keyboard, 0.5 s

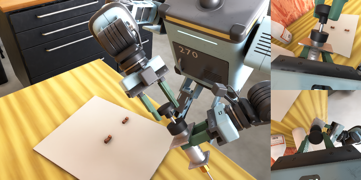R 71 411 424, 56 71 -43, 79 -30 53, 44. L 122 478 385, -81 58 -3, 23 37 90, 38. Base. Camera 648, 0 63 77, 100 1 0

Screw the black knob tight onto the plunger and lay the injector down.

R> i1 e1 l1 z11 L> x9
